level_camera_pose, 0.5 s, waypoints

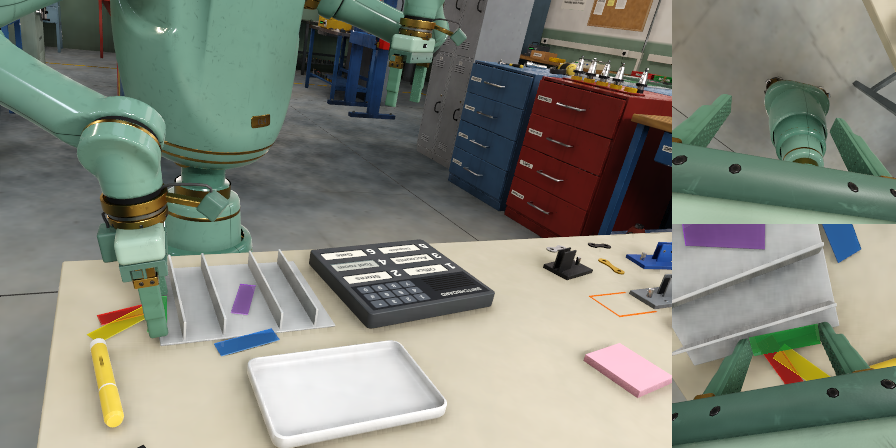R -169 364 555, 15 98 9, 29 5 -96, 74. L 162 155 1101, 0 100 0, -52 0 -85, 110. Camera 381, 5 38 92, 99 -14 0
R458591389515598509529505404074 L541539525500600500448500415110

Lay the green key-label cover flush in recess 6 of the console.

R458583389515598509529505404068
